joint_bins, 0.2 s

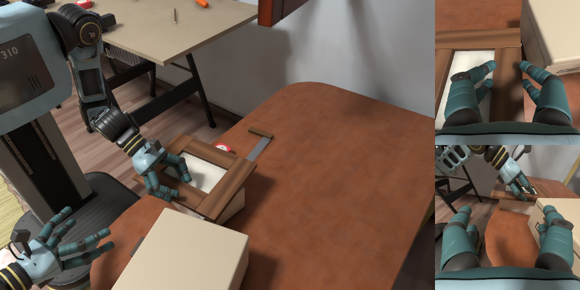R joints 10 25 -12 94 104 -85 4, 421 -74 145, -10 97 -20, 99 12 11, 112, tips 19 -66 131, 19 66 131, -19 66 131, -19 -66 131. L joints -12 -4 -22 127 -30 -72 110, 478 146 113, 75 13 -64, 12 -99 -6, 35, tips 19 26 131, 19 -25 131, -19 -34 132, -19 33 132. Torso joints 448. Camera 896 -156 697, -50 55 -67, 78 63 -6

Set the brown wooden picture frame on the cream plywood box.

128 128 128 128 128 128 128 255 128 128 128 128 128 128 128 128 128 128 128 128 127 128 128 126 128 131 130 81 128 128 128 128 128 128 128 128 128 128 128 128 128
